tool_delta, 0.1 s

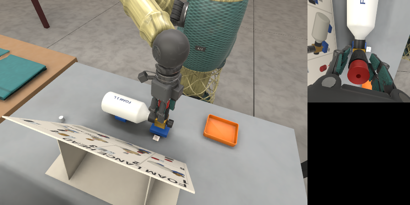R 47 439 342, 0 100 0, 57 1 82, 57. Camera 563, 3 76 65, 100 -4 0

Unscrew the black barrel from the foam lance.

R500500500500500503500
